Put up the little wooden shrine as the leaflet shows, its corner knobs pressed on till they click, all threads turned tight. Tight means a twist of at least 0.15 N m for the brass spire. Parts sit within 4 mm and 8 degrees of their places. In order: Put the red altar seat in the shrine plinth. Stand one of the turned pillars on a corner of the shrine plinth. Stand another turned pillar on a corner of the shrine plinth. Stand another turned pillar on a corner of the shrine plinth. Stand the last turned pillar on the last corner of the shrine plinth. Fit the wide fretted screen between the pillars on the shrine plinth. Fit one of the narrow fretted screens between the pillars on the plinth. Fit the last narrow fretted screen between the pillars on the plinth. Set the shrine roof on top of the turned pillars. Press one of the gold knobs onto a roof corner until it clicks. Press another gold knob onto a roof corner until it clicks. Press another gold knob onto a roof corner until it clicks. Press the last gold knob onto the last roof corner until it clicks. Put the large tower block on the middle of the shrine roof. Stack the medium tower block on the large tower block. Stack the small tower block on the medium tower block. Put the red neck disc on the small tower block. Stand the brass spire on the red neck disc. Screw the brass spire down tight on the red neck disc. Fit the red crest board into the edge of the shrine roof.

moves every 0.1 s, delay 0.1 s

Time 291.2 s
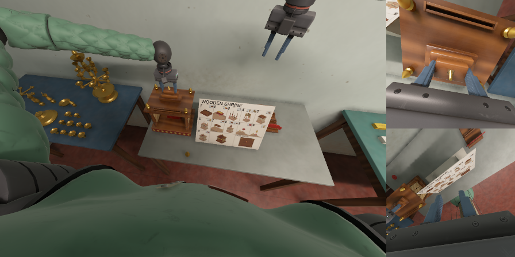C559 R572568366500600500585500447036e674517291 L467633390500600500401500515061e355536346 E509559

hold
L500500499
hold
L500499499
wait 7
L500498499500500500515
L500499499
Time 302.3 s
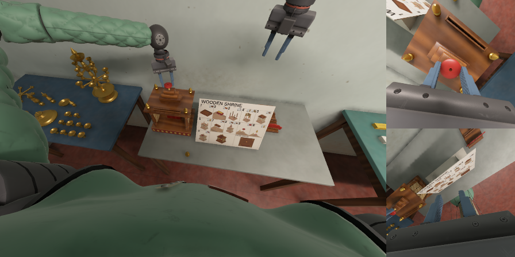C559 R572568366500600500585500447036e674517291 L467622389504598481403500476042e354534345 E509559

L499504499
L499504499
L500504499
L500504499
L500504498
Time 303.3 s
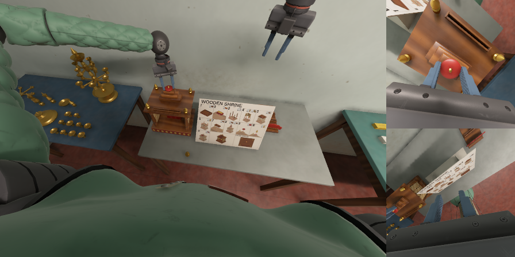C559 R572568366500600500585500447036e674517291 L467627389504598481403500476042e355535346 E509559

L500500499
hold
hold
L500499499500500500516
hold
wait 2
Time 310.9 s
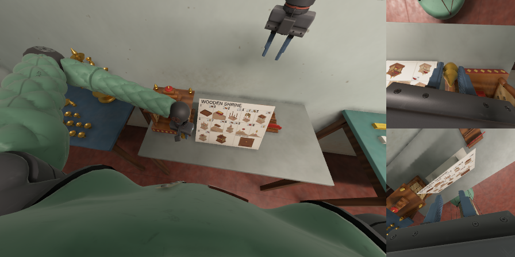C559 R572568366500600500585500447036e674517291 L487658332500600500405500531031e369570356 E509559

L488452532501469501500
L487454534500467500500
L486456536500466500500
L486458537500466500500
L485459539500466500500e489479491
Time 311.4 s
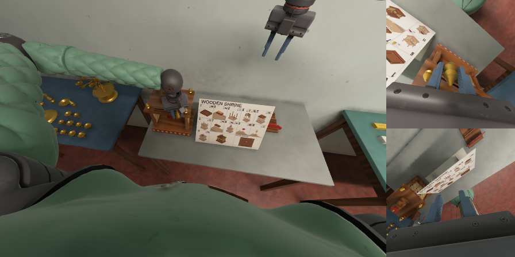C559 R572568366500600500585500447036e674517291 L480632353500600500406500466031e356555348 E509559

L485462540500465500500
L485464542501464500500
L484467543501464500500
L484470544500463500500e497489497
L484478543500465500500e501491500
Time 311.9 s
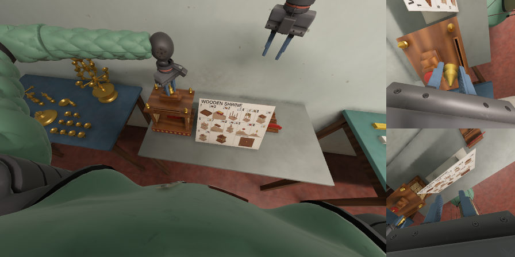C559 R572568366500600500585500447036e674517291 L472614375500600500447500415031e350546343 E509559

L485488539500468501500
L489502529501475501500
L493514518501482500500
L497519507501491500500
L499514501
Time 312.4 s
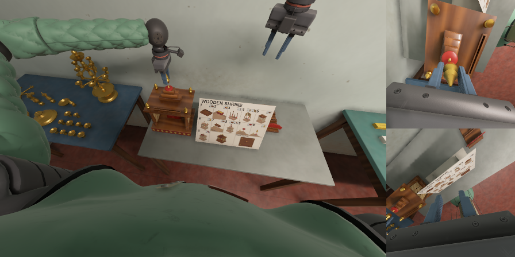C559 R572567366500600500585500447036e674517291 L467615389500600500484500401031e349546342 E509559

L500507499500500500500
hold
hold
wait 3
L502498498
hold
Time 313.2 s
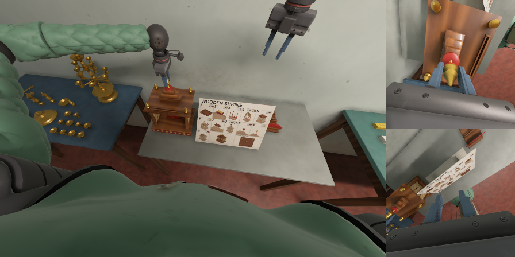C559 R572567366500600500585500447036e674517291 L467618389500600500485500401031e350548343 E509559

hold
L500498499
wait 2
L501499499
L502500500
L502502499
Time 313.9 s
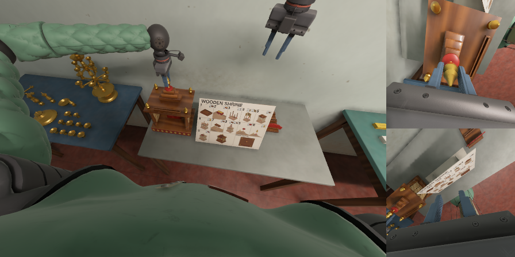C559 R572567366500600500585500447036e674517291 L467618389500600500485500401031e350548343 E509559

L501503499
L500504499
L500504499
L500504498
L500504498
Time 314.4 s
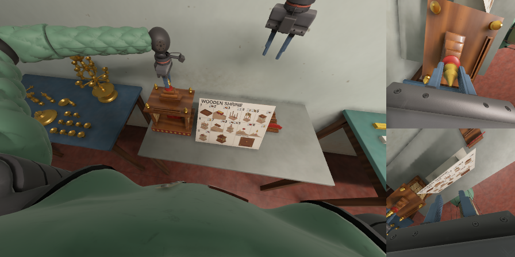C559 R572567366500600500585500447036e674517291 L468621389500600500485500401031e351549343 E509559

L500503499e504500504
L500503499
hold
L500498499
hold
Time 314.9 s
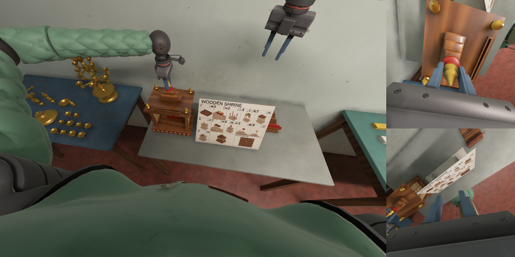C559 R572568366500600500585500447036e674517292 L468623390500600500485500401031e351550344 E509559

hold
hold
hold
R500498498
hold
L500498499500516500500
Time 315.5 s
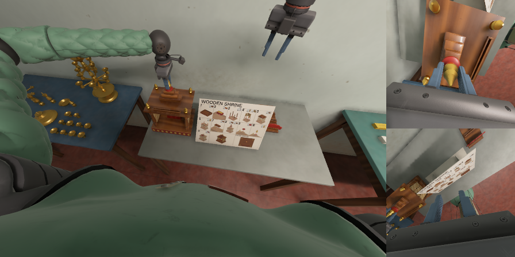C559 R572568366500600500585500447036e674517291 L468623389500600500485500401031e351550343 E509559

L500498499500539500500
L500498499501553500500e504498504
L500499499501557500500
L500499499500557500500
L500499499500557500500e505499505
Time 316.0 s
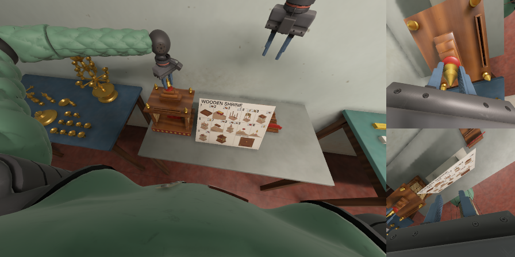C559 R572568366500600500585500447036e674517291 L468622389500600500420500440031e351549343 E509559

L500499499500558500500
L500499499500558500500e505499505
L500499499500557500500
L500499499500557500500e505500505
L500499499500557500500
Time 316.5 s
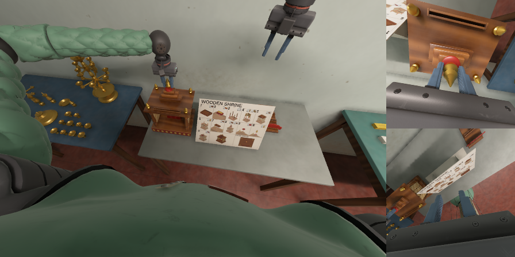C559 R572568366500600500585500447036e674517291 L468623389500600500408500538031e351548344 E509559

Re497501505 L501499499500557499500e505498504
L501499499500557499500
L500499499500557500500
Re497501505 L500499498500558500500e505499505
L500499498500558500500
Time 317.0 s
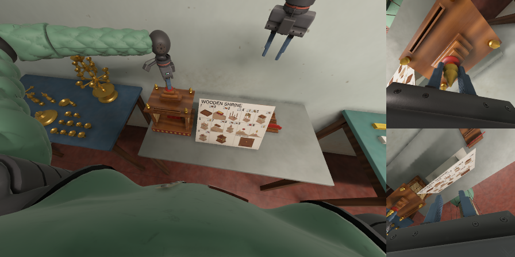C559 R572568366500600500585500447036e674517291 L468623390500600500475500597031e351547344 E509559

L500499498500558500500
L500499499500557500500e506499505
L501499499500557500500
L501499499500558500500
L500499499500557500500e504499504
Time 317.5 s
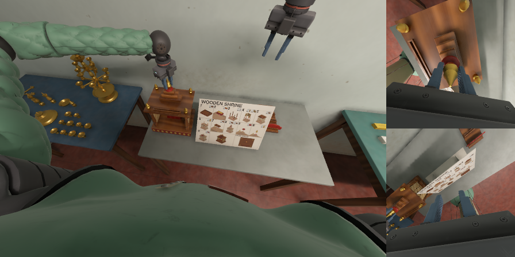C559 R572568366500600500585500447036e674516291 L468623389499600500578501563031e351546344 E509559

L500499499500557500500
L500499499500557500500
Re497503505 L500499498500558500500e504500504
L500499499500557499500
L500499499500558500510e504498504
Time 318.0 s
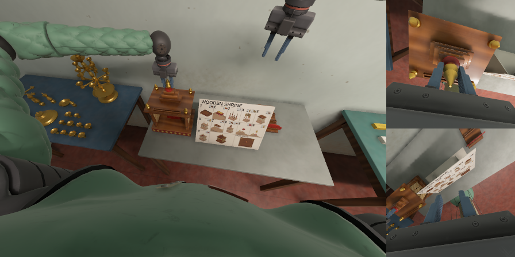C559 R572568366500600500585500447036e674516291 L468623389499600500597501475031e352545344 E509559

Re498505506 L500499499500542500507
hold
L500499498500503499500
hold
L500499498500500500500
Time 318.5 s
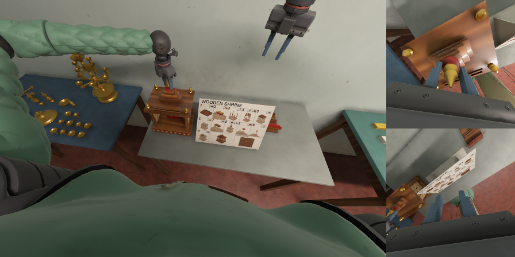C559 R572568366500600500585500447036e674517291 L468623389500600500567500426038e351544344 E509559

hold
L500499499500484500500
L500498499500463500500e504500504
L500498499500450500500
L500499499500447500500
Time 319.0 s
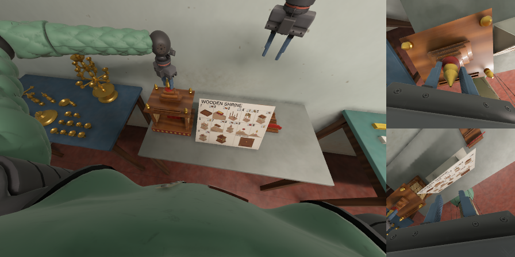C559 R572569366500600500585500447036e674517291 L468624389500600500588500453038e351545344 E509559

L500500498500446500500e505504504
L500498499500445500500
L500498499500446501500
L500498499500446501500e506504505
L501498498500447500500
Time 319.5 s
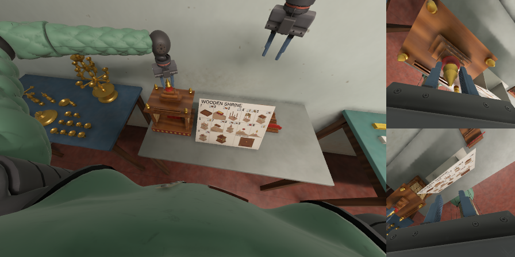C559 R572568366500600500585500447036e674517291 L467623389499600500588501547038e351546344 E509559

L501498498500446500500e504501504
L500498499500447500500
L500499499500445500500
L500501498500446500500e503505503
L500499499500445500500
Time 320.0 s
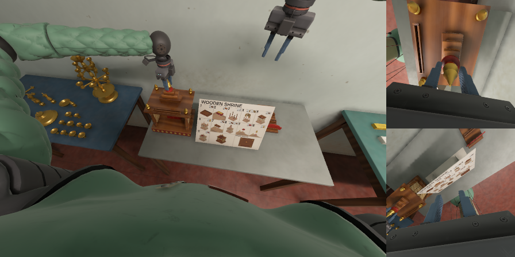C559 R572569366500600500585500447036e674517291 L468624389500600500520501598038e351547344 E509559

L500498499500446500500
L500498499500446500500e505504504
L500499499500446500500
L500498499500445500500e503503504
L500499499500445500500
